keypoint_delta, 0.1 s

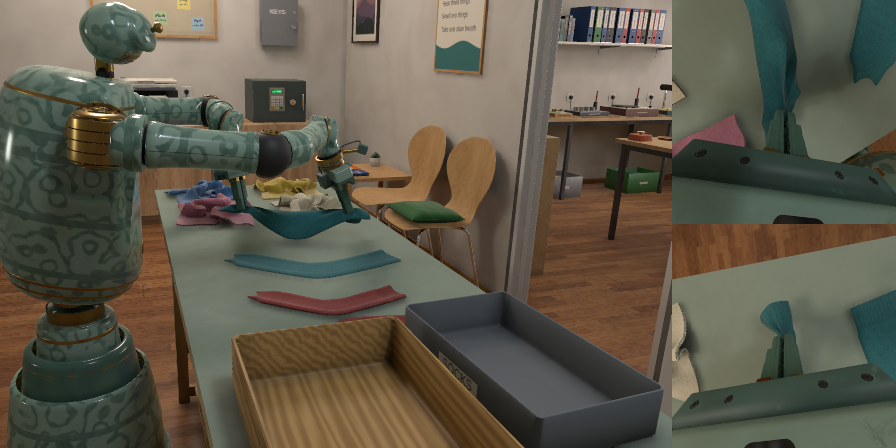R 38 382 1490, 33 93 18, 41 3 -91, 4. L -232 383 1495, 18 98 -10, -51 1 -86, 4. Base. Camera 469, 1 28 96, 100 -2 0

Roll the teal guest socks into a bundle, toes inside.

R504486490501500496497500504 L504486489502500504497500496 B500500500
